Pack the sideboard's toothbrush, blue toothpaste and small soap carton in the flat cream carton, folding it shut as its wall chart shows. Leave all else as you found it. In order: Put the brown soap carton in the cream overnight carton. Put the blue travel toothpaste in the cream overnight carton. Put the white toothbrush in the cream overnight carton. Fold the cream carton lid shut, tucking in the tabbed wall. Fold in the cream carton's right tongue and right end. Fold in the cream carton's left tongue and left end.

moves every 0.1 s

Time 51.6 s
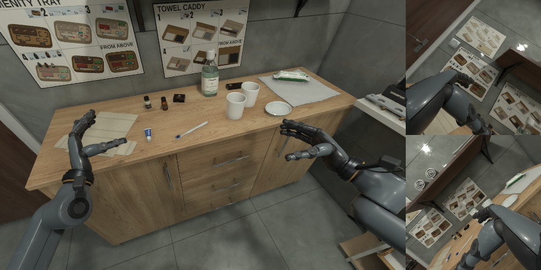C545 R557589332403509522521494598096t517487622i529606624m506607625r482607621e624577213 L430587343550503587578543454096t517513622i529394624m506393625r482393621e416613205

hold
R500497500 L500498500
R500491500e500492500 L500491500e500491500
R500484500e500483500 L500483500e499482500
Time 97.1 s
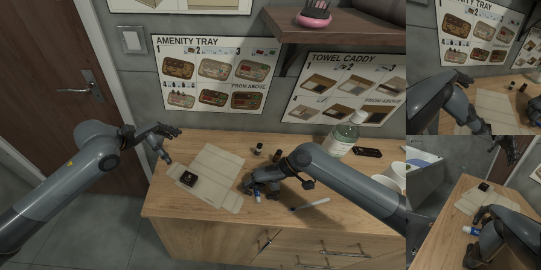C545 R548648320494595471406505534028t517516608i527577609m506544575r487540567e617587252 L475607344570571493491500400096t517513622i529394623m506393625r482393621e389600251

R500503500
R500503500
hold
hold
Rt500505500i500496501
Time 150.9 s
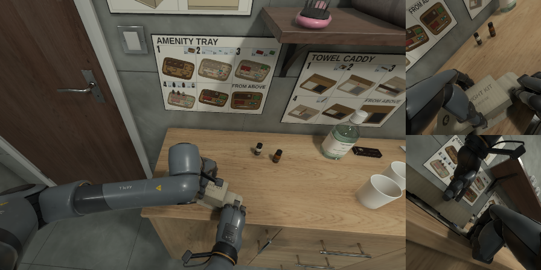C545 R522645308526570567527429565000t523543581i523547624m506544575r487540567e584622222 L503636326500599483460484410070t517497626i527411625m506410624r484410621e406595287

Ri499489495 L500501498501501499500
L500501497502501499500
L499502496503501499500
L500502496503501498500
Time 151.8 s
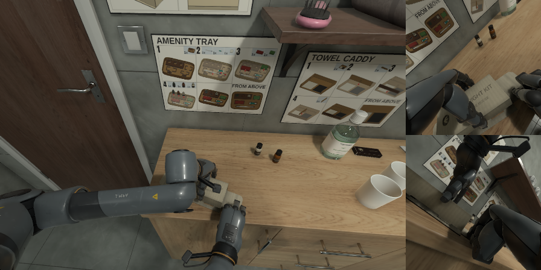C545 R522645308526570567527429565000t523543581i523547624m506544575r487540567e584622222 L503636325502599488460490409070t517497626i527410625m506410624r484410621e404596285

L500501497
hold
hold
Ri499490495
Ri499491496
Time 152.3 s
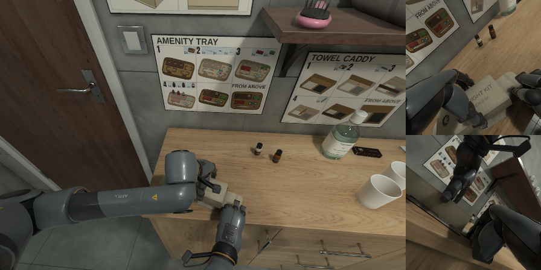C545 R522645308526570567527429565000t523543581i523547624m506544575r487540567e584622222 L503636325502599488460490409071t517497626i527410625m506410624r484410621e404596285

Ri499490495 Lt499474500r500504500
Ri499488494
Ri499490495 L500501497500501500500
Ri499491496 L500502496501501500500
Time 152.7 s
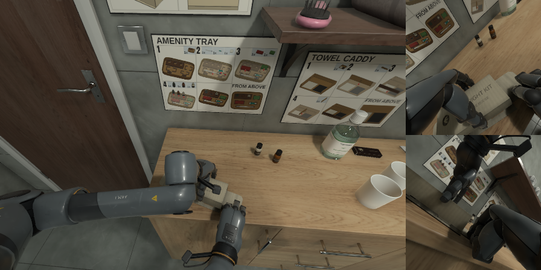C545 R522645308526570567527429565000t523544581i524548624m506544575r487540567e584622222 L503636325503599489461491409071t517497626i527410625m506410624r484410621e404596284

L500502496501501499500
Ri499491496 L500502496501501499500
L500502497502502499500
L500502497
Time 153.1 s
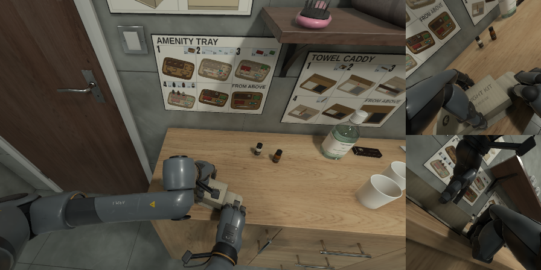C545 R522645308526570567527429565000t523544581i524549624m506544575r487540567e584622222 L503637325504600493460495408071t517497626i527410625m506410624r484410621e403596283

Ri499490496
L501502498499501500500
Ri499489496
Ri499487494
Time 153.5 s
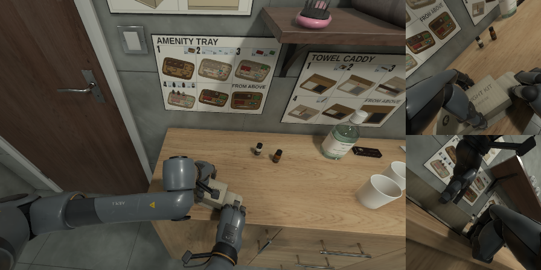C545 R522645308526570567527429565000t523544581i524548624m506544575r487540567e584622222 L503637325504600493461495408071t517497626i527410625m506410624r484410621e403597283

Ri499485493 L500503498500502500500
Ri499487494 L500504497501502499500
Ri499487494
L501505498500501500500
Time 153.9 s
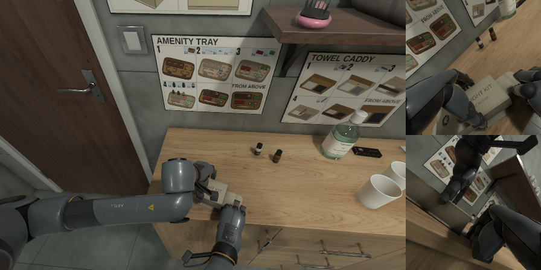C545 R522645308526570567527428565000t523544581i523547624m506544575r487540567e584622222 L503637324505600495460497408071t517497626i527410625m506410624r484410621e402597282

hold
hold
Ri499486493 L500502499500501500500t499481501i499516500m500507500r500503500
L500500500500500500500t499494501i500505500m500502500r500501500
L501500500t500501500i500499500m500499500r500499500
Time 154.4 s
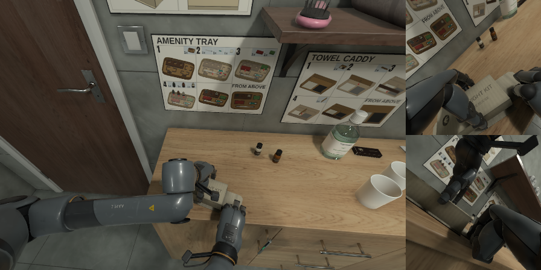C545 R522645308526570567527428564000t523544581i523547624m506544575r487540567e584622222 L503637324505600495461497408073t517499625i528410625m506410624r484410621e402597282

Ri499485493 L501500500m500499500r500499500
Lt500501500i500498500m500498500r500498500
Lt500501500i500498500m500498500r500497500
Ri499486493 Lt500506499i501493500m500493500r499493500
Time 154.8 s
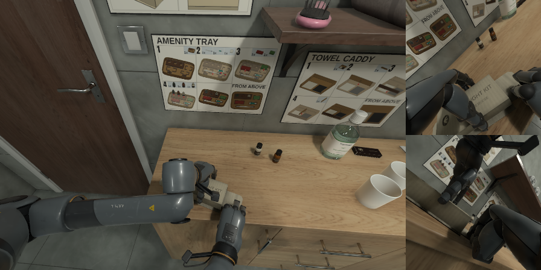C545 R522645308526570567527428565000t523544581i523547624m506544575r487540567e584622222 L503637324505600495461497408078t517501625i528407625m506407624r483407621e402597282

Lt500509498i501490500m500487500r499488500
Lt500509498i501493500m500489500r499489500
Ri499485493 Lt500507498i500495499m500494500
R501508500 Lt500502499i500499500m500501500r500500499
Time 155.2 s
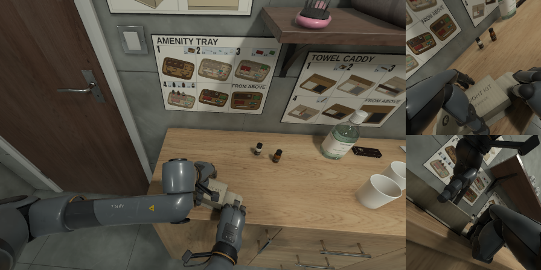C545 R522645308526570567527428565000t523544581i523547624m506544575r487540567e584622222 L503637324505600495460497408096t517511623i529397624m506395625r482395621e402597282

R501501500 Lt500499500r500502500
R501493500 L500500501500500499500i500501501
R504486497i499487494e507497500 L499501501498499494500
R508480493 L498502500496499488500
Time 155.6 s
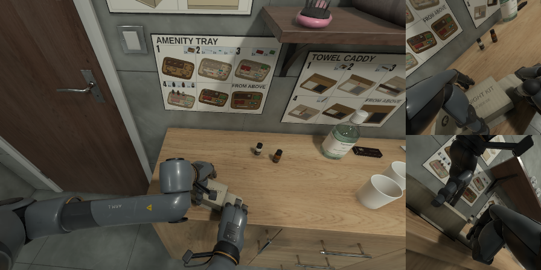C545 R523641307526571566526429566000t523542581i523542622m506544575r487540567e585621221 L503637324511599493461498408095t517509623i529399625m506397625r482397621e401597280

R512477488i500499500 L497503500494499484500
R515478486i500501501 L497503500494499484500
R514482487i500502501 L496504500495499484500
R511486490i500502501 L496505501495498484500
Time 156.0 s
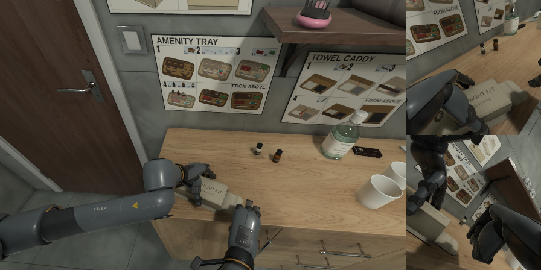C545 R529632302526571565526430566000t523543581i523545623m506544575r487540567e591618217 L502638324534593485462499408094t517509623i529399625m506397625r482397621e394596272

R506493494i500502501 L496505501494498484500t500501500
R502498498i500501500 L497505501495499485500e489495487
L498504501497499491500
hold
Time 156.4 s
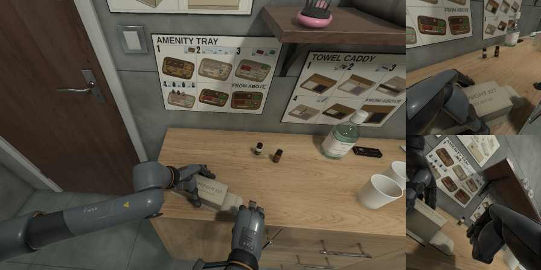C545 R530631301526571565526429566000t523543581i523547624m506544575r487540567e593616216 L502639324549585480463500407095t517510623i529399625m506397625r482397621e390594266

Ri500501501 L500500500
hold
Ri500501500
hold
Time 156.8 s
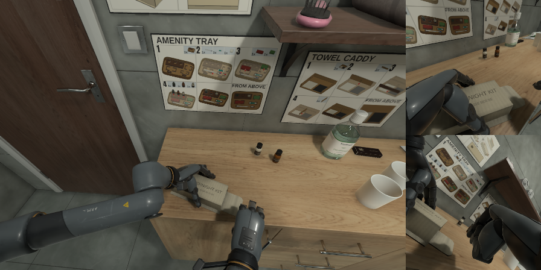C545 R530631301526571566526429566000t523544581i524548624m506544575r487540567e593616216 L502639324549585480463500407095t517510623i529399625m506397625r482397621e390594266

Ri500499500
Ri500498499 L500500499
Ri500499500
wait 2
Rt500507504i500504501m500499502r500500503
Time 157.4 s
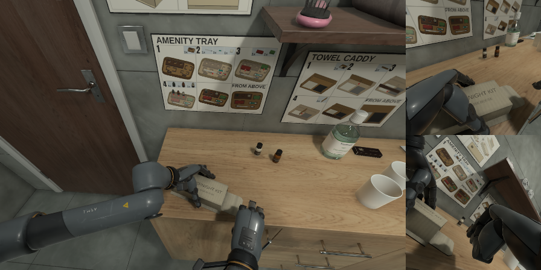C545 R530631301526571566526429566000t523544581i524548624m506544575r487540567e593616216 L502639324549585480463500407095t517510623i529399625m506397625r482397621e390594266

Rm500502505r500501505
Rt500507504i500504501m500502505
Rt501507504i500504501m500502505r500501505
Rt501507504i500504501m500502505r500501505
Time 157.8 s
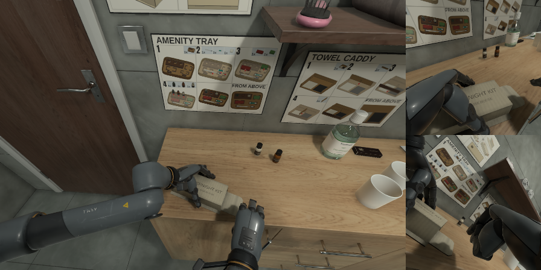C545 R530631301526571565526429566000t523548585i524556626m506545581r487541573e593616216 L502639324549585480463500407095t517510623i529399625m506397625r482397621e390594266

Rt501507504i500504501m500502505r500502505
Rt501507504i500504501m500503505r500502505
Rt501507504i500504501m500503505r500502505
Rt501507504i500504500m500503505r500502505
